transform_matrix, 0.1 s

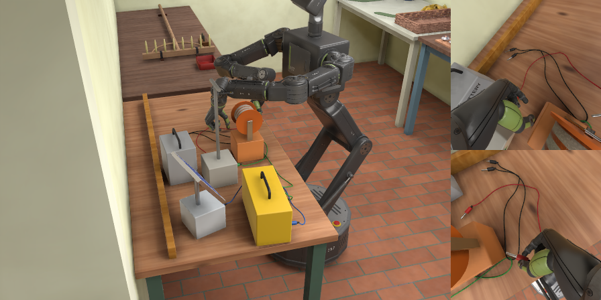R 325 5 905, 17 67 -72, 37 -72 -58, 1, tips 16 36 125, 16 58 126, 7 45 63, -10 43 56, -22 42 51. L 528 66 963, -46 12 -88, -64 65 42, 16, tips 15 -25 124, 15 -68 125, 6 -44 75, -10 -40 66, -21 -39 60. Base. Camera 1251 1573 1891, -37 -76 -53, -89 45 -3
right matrix: 0.912 0.372 0.171 0.325 0.171 -0.725 0.668 0.005 0.372 -0.580 -0.725 0.905; gripper: 0.001; thumb: 0.016 0.036 0.125; index: 0.016 0.058 0.126; middle: 0.007 0.045 0.063; ring: -0.010 0.043 0.056; little: -0.022 0.042 0.051
left matrix: -0.616 -0.637 -0.463 0.528 -0.755 0.646 0.116 0.066 0.225 0.421 -0.879 0.963; gripper: 0.016; thumb: 0.015 -0.025 0.124; index: 0.015 -0.068 0.125; middle: 0.006 -0.044 0.075; ring: -0.010 -0.040 0.066; little: -0.021 -0.039 0.060
base: 0.000 0.000 0.000

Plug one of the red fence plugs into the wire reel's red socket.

right matrix: 0.939 0.242 0.245 0.304 0.014 -0.738 0.674 0.023 0.344 -0.629 -0.697 0.902; gripper: 0.000; thumb: 0.018 0.047 0.121; index: 0.018 0.047 0.122; middle: 0.007 0.046 0.062; ring: -0.011 0.043 0.056; little: -0.021 0.041 0.052
left matrix: -0.715 -0.508 -0.481 0.531 -0.641 0.751 0.160 0.064 0.280 0.423 -0.862 0.933; middle: 0.006 -0.043 0.074; ring: -0.010 -0.040 0.067; little: -0.021 -0.039 0.059
